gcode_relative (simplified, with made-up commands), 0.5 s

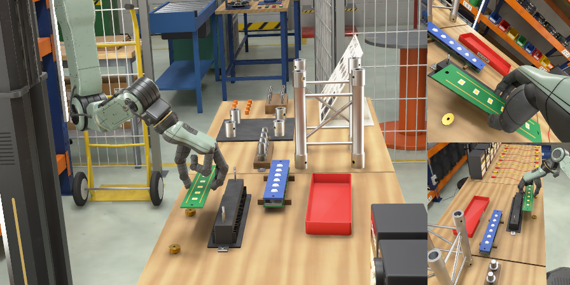R 425 -273 123, 2 0 -100, 100 -6 2, 46, tips 20 22 148, 31 88 150, 8 88 150, -13 50 69. Camera 616 -1909 736, -9 95 -30, 100 8 -6

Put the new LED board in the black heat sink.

G91 G1 X58.7 Y38.4 Z-8.3 A0.2 B0.0 C0.4 S31.3
M100 (ring) 0.0 0.8 -1.1
